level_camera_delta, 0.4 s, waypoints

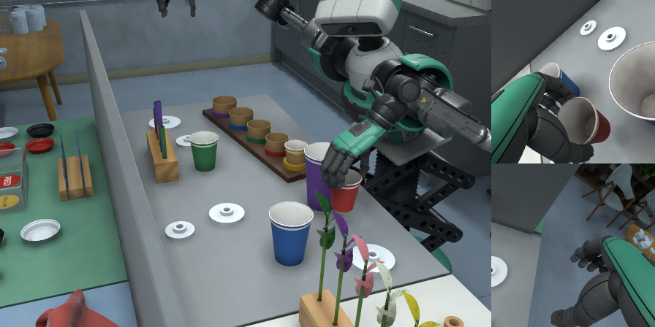R -213 383 1702, 0 100 0, -100 0 3, 76, tips 15 1 125, 21 92 126, 4 92 125, -12 92 122, -27 93 108. L 213 576 998, 0 100 0, 95 1 32, 64, tips 15 -6 124, 21 -85 125, 4 -85 125, -12 -79 122, -27 -81 109. Base. Camera 1495, 0 48 88, 100 0 0

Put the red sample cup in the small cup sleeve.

R500500500500500500501t500500500i500500500m500500500r500499500l500501500 L470408512500504499485t501497500i500504500m500500500r500500500l500499500 B500500500
